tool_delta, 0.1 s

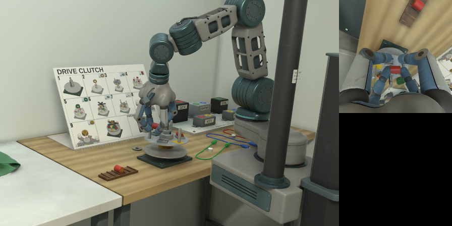R -22 358 1320, -3 96 28, -48 -26 84, 33, tips 0 -24 155, 21 0 154, 0 28 157, -29 0 157. Base. Camera 1315, 2 23 97, 100 -7 0

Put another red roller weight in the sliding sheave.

R478501511494482494485t500500500i500500500m500492498r508500497 B500500500
